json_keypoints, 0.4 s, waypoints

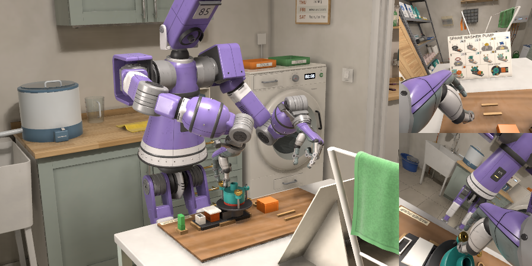R 388 -67 124, 0 0 -100, -100 9 0, 18, tips 15 24 125, 15 70 125, 6 44 74, -10 40 66. L 484 193 163, 11 -46 -88, -97 -25 0, 23, tips 15 -20 125, 15 -73 126, 7 -43 74, -10 -40 66. Base. Camera 1665 -889 665, -84 49 -24, 51 86 -3
{"right": {"points": [387.8, -66.9, 244.2, 406.9, -68.4, 124.2, 369.0, -65.1, 124.2], "thumb": [15.2, 23.7, 124.6], "index": [14.8, 69.9, 125.2], "middle": [5.9, 43.8, 74.0], "ring": [-10.0, 39.9, 65.6]}, "left": {"points": [470.0, 248.1, 269.1, 462.9, 187.9, 163.3, 504.3, 198.6, 163.1], "thumb": [14.6, -20.1, 124.7], "index": [15.0, -72.9, 125.5], "middle": [6.5, -43.0, 74.1], "ring": [-9.8, -40.2, 65.9]}, "base": [0.0, 0.0, 0.000]}

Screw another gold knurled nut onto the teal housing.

{"right": {"points": [389.1, -67.0, 243.4, 403.8, -68.5, 123.4, 375.0, -65.4, 123.3], "thumb": [15.2, 30.7, 124.7], "index": [14.8, 64.9, 125.2], "middle": [5.8, 44.0, 74.3], "ring": [-10.0, 40.4, 65.1]}, "left": {"points": [469.9, 247.8, 269.2, 462.8, 187.6, 163.4, 504.3, 198.3, 163.3], "thumb": [14.7, -19.9, 124.6], "index": [15.0, -72.7, 125.5], "middle": [6.5, -43.1, 74.3], "ring": [-9.8, -40.5, 65.4]}}
